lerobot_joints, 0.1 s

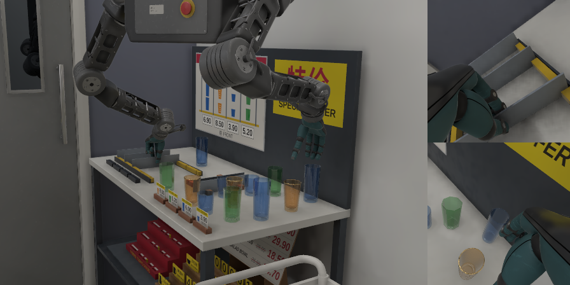R joints -58 2 17 138 32 -54 -11, 195 -282 189, -13 21 -97, 99 -2 -14, 96, tips 15 -12 123, 21 106 124, 4 106 125, -13 107 122. L joints -12 35 -23 89 -17 -67 104, 367 436 33, 3 7 -100, -44 -90 -8, 0, tips 15 -38 125, 24 -51 126, 7 -51 126, -10 -41 63. Torso joints 644. Base. Camera -1128 -829 519, 82 54 -20, 55 -83 1
{"right_j1.pos": -58.3, "right_j2.pos": 2.3, "right_j3.pos": 17.0, "right_j4.pos": 137.8, "right_j5.pos": 32.4, "right_j6.pos": -54.3, "right_j7.pos": -10.6, "right_grip.pos": 100, "right_thumb_x.pos": 15.0, "right_thumb_y.pos": -12.0, "right_thumb_z.pos": 123.1, "right_index_x.pos": 21.1, "right_index_y.pos": 105.7, "right_index_z.pos": 124.2, "right_middle_x.pos": 4.0, "right_middle_y.pos": 106.3, "right_middle_z.pos": 125.3, "right_ring_x.pos": -12.5, "right_ring_y.pos": 106.7, "right_ring_z.pos": 121.6, "left_j1.pos": -12.4, "left_j2.pos": 35.2, "left_j3.pos": -23.1, "left_j4.pos": 88.9, "left_j5.pos": -16.6, "left_j6.pos": -67.2, "left_j7.pos": 103.7, "left_grip.pos": 0, "left_thumb_x.pos": 14.6, "left_thumb_y.pos": -38.1, "left_thumb_z.pos": 124.9, "left_index_x.pos": 24.0, "left_index_y.pos": -51.1, "left_index_z.pos": 125.9, "left_middle_x.pos": 6.7, "left_middle_y.pos": -51.3, "left_middle_z.pos": 126.1, "left_ring_x.pos": -9.9, "left_ring_y.pos": -41.0, "left_ring_z.pos": 62.6, "t1.pos": 644.5, "forward.pos": 0.0, "left.pos": 0.0, "turn_left.pos": 0.0}

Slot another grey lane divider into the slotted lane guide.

{"right_j1.pos": -58.4, "right_j2.pos": 2.4, "right_j3.pos": 17.1, "right_j4.pos": 137.8, "right_j5.pos": 32.6, "right_j6.pos": -54.3, "right_j7.pos": -10.6, "right_grip.pos": 100, "right_thumb_x.pos": 14.9, "right_thumb_y.pos": -12.0, "right_thumb_z.pos": 123.1, "right_index_x.pos": 21.1, "right_index_y.pos": 105.6, "right_index_z.pos": 124.2, "right_middle_x.pos": 3.9, "right_middle_y.pos": 106.3, "right_middle_z.pos": 125.3, "right_ring_x.pos": -12.6, "right_ring_y.pos": 106.7, "right_ring_z.pos": 121.6, "left_j1.pos": -13.1, "left_j2.pos": 35.6, "left_j3.pos": -22.8, "left_j4.pos": 90.5, "left_j5.pos": -16.0, "left_j6.pos": -68.0, "left_j7.pos": 103.2, "left_grip.pos": 0, "left_thumb_x.pos": 15.6, "left_thumb_y.pos": -51.2, "left_thumb_z.pos": 120.4, "left_index_x.pos": 22.0, "left_index_y.pos": -42.2, "left_index_z.pos": 123.0, "left_middle_x.pos": 5.7, "left_middle_y.pos": -41.8, "left_middle_z.pos": 121.6, "left_ring_x.pos": -9.9, "left_ring_y.pos": -41.0, "left_ring_z.pos": 61.6, "t1.pos": 644.5, "forward.pos": 0.0, "left.pos": 0.1, "turn_left.pos": 0.0}
